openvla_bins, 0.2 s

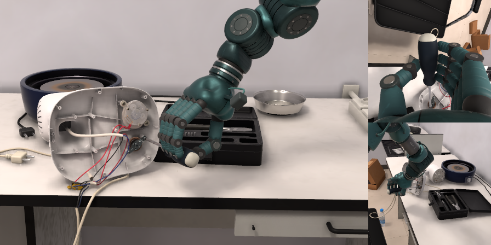R -3 51 1049, -50 86 -7, -77 -48 -42, 24, tips 0 -24 145, 35 19 146, 12 19 146, -12 18 146, -35 16 146. Camera 510, 2 -94 -33

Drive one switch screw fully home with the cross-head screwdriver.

129 129 128 120 125 147 19 128 128 128 128 128 128 128 128 128 128 128 128 128 128 128
